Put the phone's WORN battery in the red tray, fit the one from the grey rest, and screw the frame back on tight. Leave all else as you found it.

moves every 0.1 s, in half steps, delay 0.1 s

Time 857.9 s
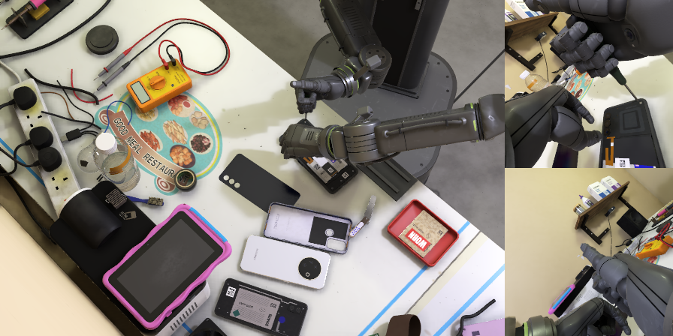C567 R519812406483491402403485519000t559578567i519536549m505534543r490533539l477530541e522818513 L515836402480598507592521468006t512474605i513448605m505463562r492466556l482467550e613773398

R544496516500372500500
R543498525498368501500
R541498531498368501500
R534500535501368502500
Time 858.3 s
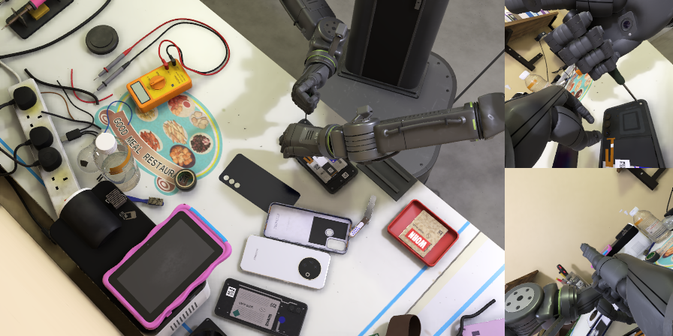C567 R529811410555488417417484447000t559578567i519536549m505534543r490533539l477530541e489810521 L514836403481598507592521468006t512474605i513448605m505463562r492466556l482467550e613773398

R525502539503370503500
R511506543503370503500
R498508546504370505500
R488508548502370506500
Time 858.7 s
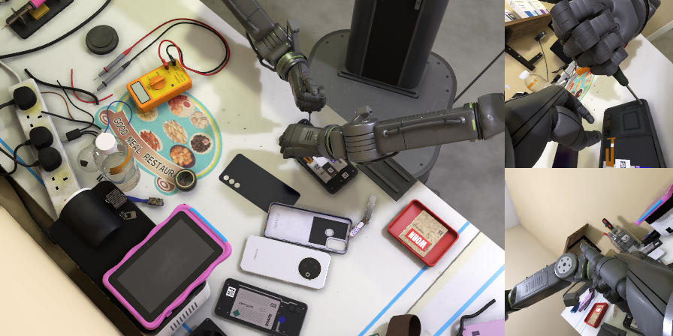C567 R534811418597488477475483405000t559578567i519536549m505534543r490533539l477530541e459788501 L514836402481598507592521468006t512474605i513448605m505463562r492466556l482467550e613773398

R485510547503374507500
R487510536503408507500
R493508520503448507500
R498506510
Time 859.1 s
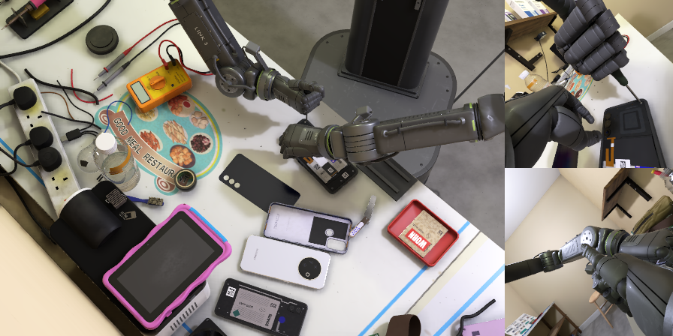C567 R532812426594490532530485406000t559578567i519536549m505534543r490533539l477530541e454778484 L514836402481598507592521468006t512474605i513448605m505463562r492466556l482467550e613773398

hold
R502504504500498500500
R503504501
hold
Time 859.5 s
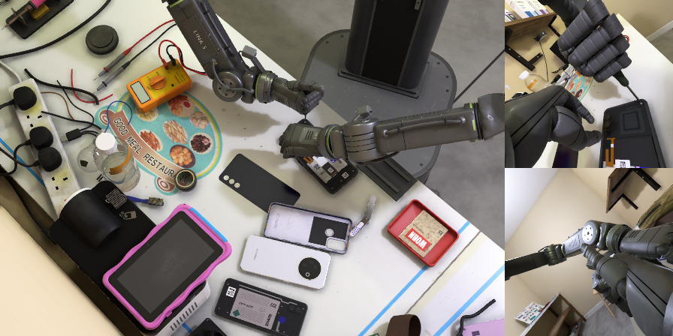C567 R532813426593491535533485407000t559578567i519536549m505534543r490533539l477530541e455778483 L514836403481598507592521468006t512474605i513448605m505463562r492466556l482467550e613773398

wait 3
R500502500
R500504500
R500506500500502500500
R501506497500508500500
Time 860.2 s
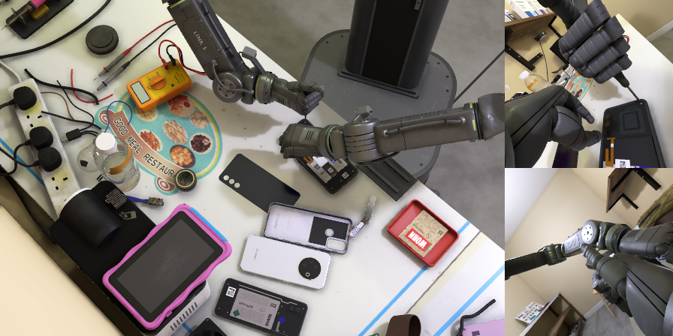C567 R532813426593491535533485407000t559578567i519536549m505534543r490533539l477530541e455778483 L514836403481598507592521468006t512474605i513448605m505463562r492466556l482467550e613773398

R502506495500518500500
R504504490501530497500
R505504487501540497500
R505504487501544497500
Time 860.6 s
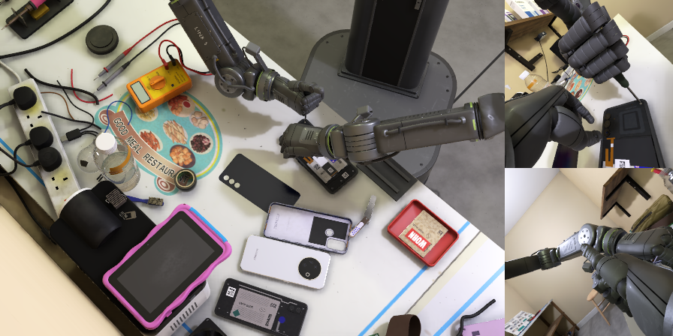C567 R533813424597491521519485403000t559578567i519536549m505534544r490533539l477530541e454779487 L514836403481598507592521468006t512474605i513448605m505463562r492466556l482467550e613773398

R503504486501546497500
R503504486501548497500
R503504486501548497500
R503504486500548500500
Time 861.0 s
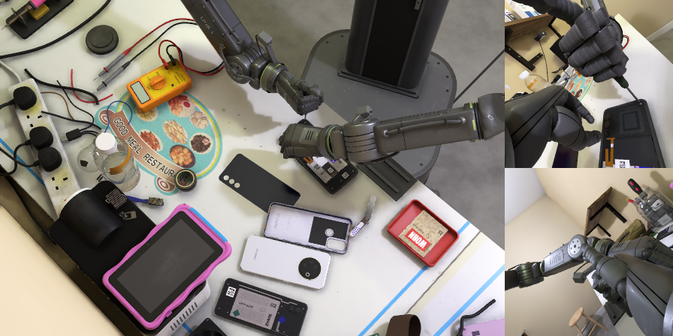C567 R533814421599491494492485401000t559578567i519536549m505534543r490533539l477530541e456784496 L514836403481598507592521468006t512474605i513448605m505463562r492466556l482467550e613773398

R501504487499548498500
R499504487501548497500e532544551
R498504486501548497500
R498504486501550497500
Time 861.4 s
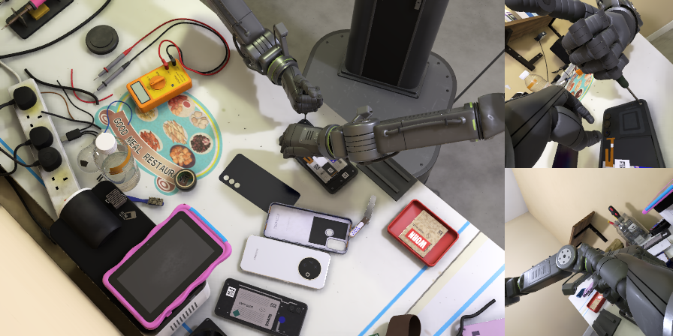C567 R533814417594491466465485407000t559578567i519536549m505534543r490533539l477530541e461791505 L514836403481598507592521468006t512474605i513448605m505463562r492466556l482467550e613773398

R496504486499552498500
R494504485499554498500
R492504486499556498500
R489504485501560497500
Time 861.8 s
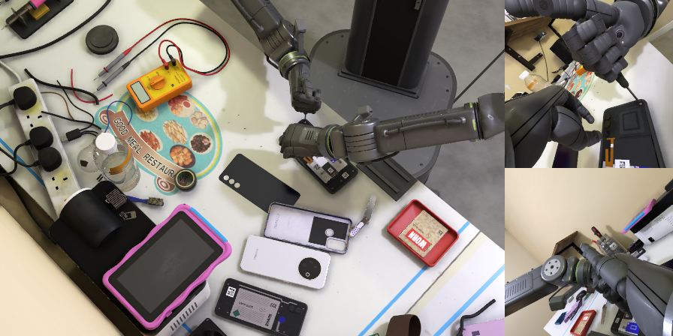C567 R531814413579491440439484422000t559578567i519536549m505534543r490533539l477530541e472801516 L514836403481598507592521468006t512474605i513448605m505463562r492466556l482467550e613773398

R488504486501564497500
R486504486501566497500
R484504487499566498500e619550520
R483504490499566498500e616542508
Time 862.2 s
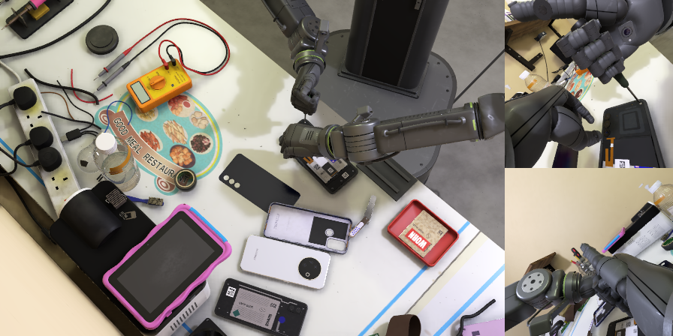C567 R528814410552491415415485450000t559578567i519536549m505534543r490533539l477530541e492811522 L514836403481598507592521468006t512474605i513448605m505463562r492466556l482467550e613773398

R481504491500566500500e615536495
R482504493501566497500e616530486
R481504495501566497500
R480504498499566498500
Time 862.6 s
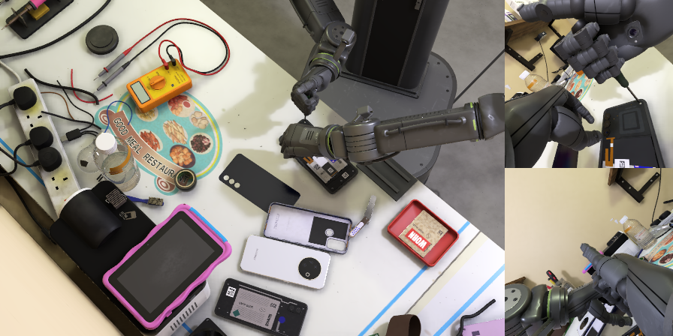C567 R523814408516491402402485485000t559578567i519536549m505534543r490533539l477530541e511816521 L514836402481598507592521468006t512474605i513448605m505463562r492466556l482467550e613773398

R480504498499566498500
R480504500499562498500
R483504501499556498500
R484504504500548500500e547502452
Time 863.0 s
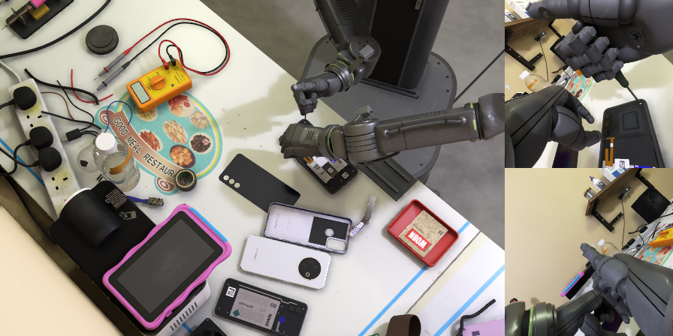C567 R519814407480491402403485521000t559578567i519536549m505534543r490533539l477530541e527818514 L514836402481598507592521468006t512474605i513448605m505463562r492466556l482467550e613773398

R489502505498538501500e519502453
R493498503497524499500e498502464
R494494502e490502476
R496490502e491502489
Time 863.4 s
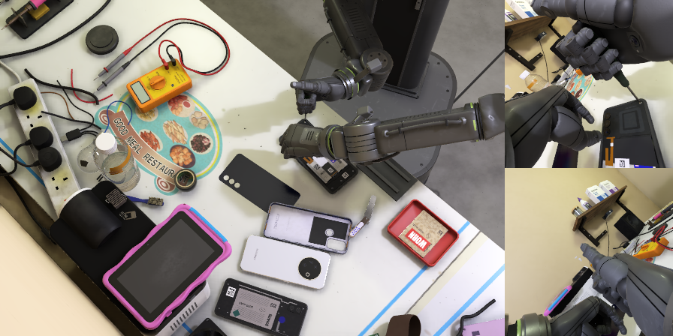C567 R517813407464491407408485537000t559578567i519536549m505534543r490533539l477530541e529818508 L514836402481598507592521468006t512474605i513448605m505463562r492466556l482467550e613773398

R499488503e495502493
R501490502
hold
hold
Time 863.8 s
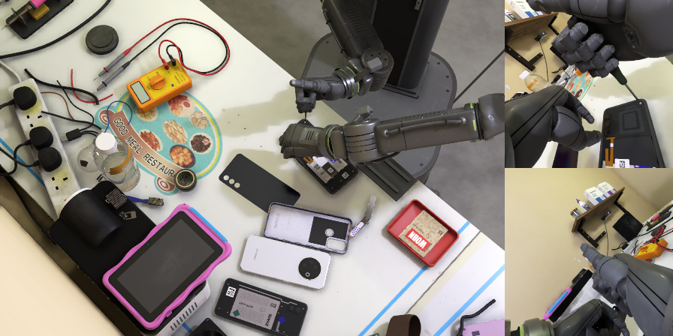C567 R517812407464491407408485537000t559578567i519536549m505534543r490533539l477530541e528818508 L514836402481598507592521468006t512474605i513448605m505463562r492466556l482467550e613773398

hold
R513498501500458500500e457498542
R529496501501416502500
R540496507501384502500e349480589
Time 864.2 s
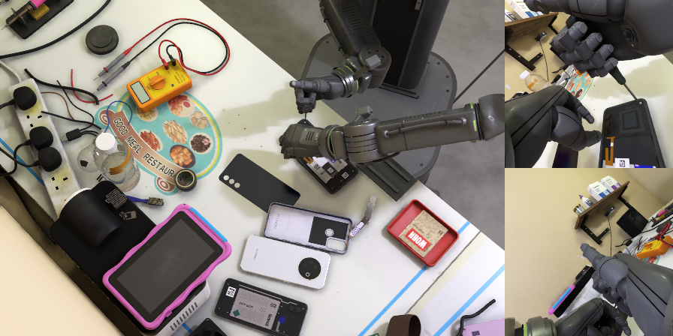C567 R519812406483491402403485519000t559578567i519536549m505534543r490533539l477530541e522818513 L515836402480598507592521468006t512474605i513448605m505463562r492466556l482467550e613773398

R544498516500372500500
R543498525500368500500
R541500531500368500500
R534500535500368500500
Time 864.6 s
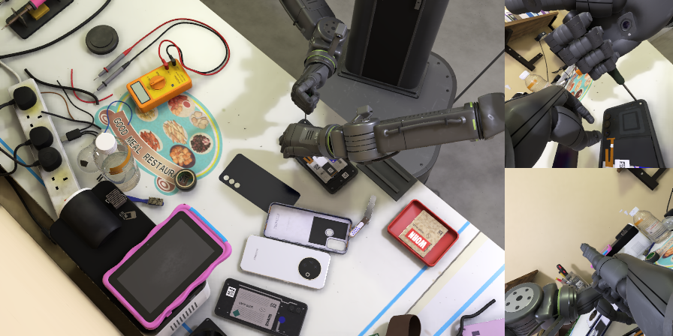C567 R529811410555489417417484447000t559578567i519536549m505534543r490533539l477530541e489810521 L514836403481598507592521468006t512474605i513448605m505463562r492466556l482467550e613773398

R525504539501370502500
R511506543502370504500
R500508546502370506500
R490508548504370505500
